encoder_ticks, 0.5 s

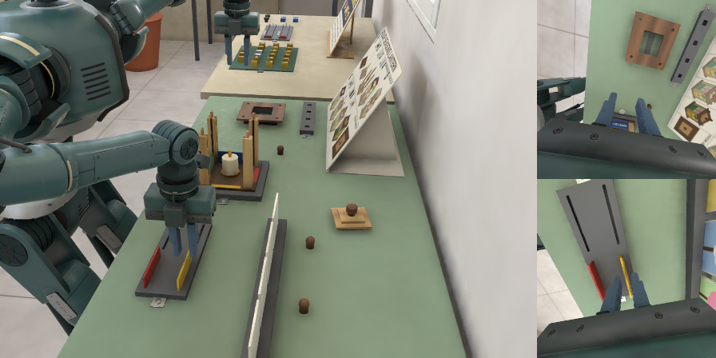R joints 98 71 -109 128 -95 79 -32, 344 -274 63, 0 1 -100, 100 0 0, 18. L joints 120 79 -101 123 -75 102 -45, 342 336 215, 0 0 -100, 100 1 0, 34. Torso joints 404. Base. Camera 564 -963 621, -9 86 -51, 99 11 1
3160,2851,807,3510,964,2943,1683,18,3415,2942,894,3443,1192,3209,1540,34,404,0,0,2048

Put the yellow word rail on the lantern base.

3119,2843,789,3502,920,2907,1692,0,3415,2942,894,3443,1192,3209,1541,34,404,0,0,2048
